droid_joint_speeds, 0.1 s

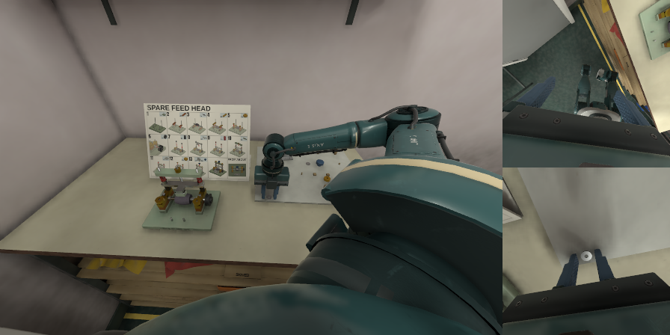R joints 86 83 -106 117 -99 73 81, 349 -378 861, -1 1 -100, -71 -70 0, 31. L joints 136 50 -99 122 129 -97 73, 305 178 1165, 0 0 -100, 0 -100 0, 110. Torso joints 395. Base. Head -42 40. Camera 92 -57 1333, 57 -51 -64, -67 -74 0

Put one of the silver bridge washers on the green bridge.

[0.01, 0.00, 0.01, 0.03, -0.02, 0.04, 0.05, 1.00, 0.00, 0.01, 0.00, 0.01, 0.00, 0.00, 0.00, 0.00, -0.001, 0.000, 0.000, 0.00, 0.00, 0.00]
